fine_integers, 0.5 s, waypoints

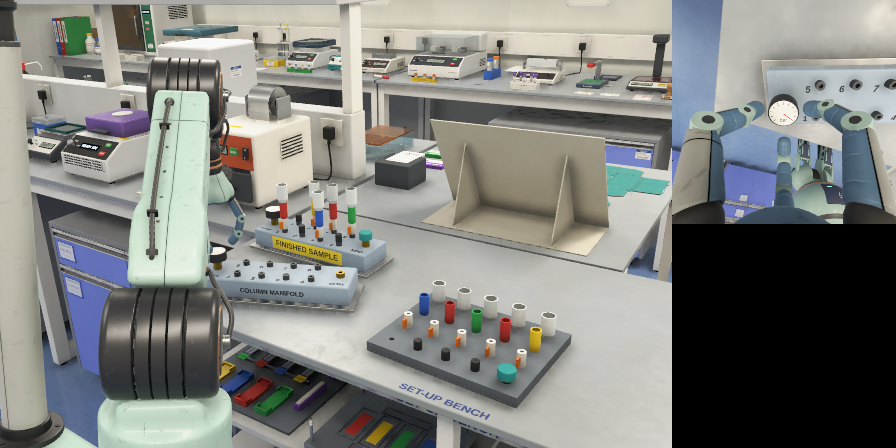R 447 436 114, 0 1 -100, -13 -99 -1, 51, tips 0 -34 146, 29 16 146, -29 17 146. Base. Camera -403 -520 635, 74 56 -37, 59 -81 -4
44722,43598,11399,-31272,2083,-23,5142,0,-3392,14620,2929,1638,14641,-2903,1701,14629,0,0,0

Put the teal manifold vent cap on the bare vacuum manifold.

44658,41510,13176,-31305,1467,-26,4250,0,-2992,14620,2529,1438,14641,-2503,1501,14629,1,0,0
